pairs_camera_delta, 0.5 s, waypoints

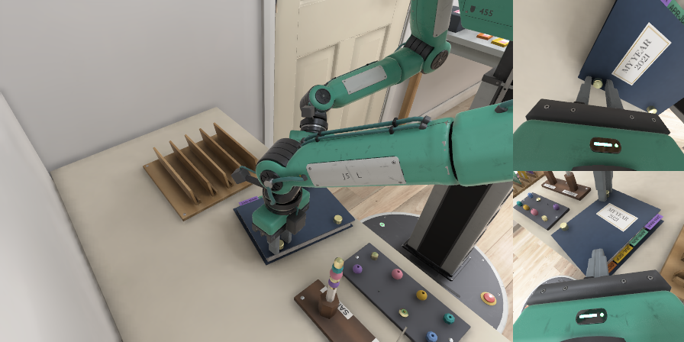R 122 26 825, -15 96 -22, -98 -12 16, 0. L 48 145 695, 2 74 68, 69 -50 52, 27. Base. Camera 617, -2 -74 -67

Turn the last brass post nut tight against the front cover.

R: position x=+0 y=+3 z=+3 rotation rx=+0.6 ry=+0.1 rz=-0.2 | L: position x=-1 y=+0 z=+0 rotation rx=-0.1 ry=+2.1 rz=+2.1 grip=-13 | base forward=+0 left=+0 turn_left=+0.0
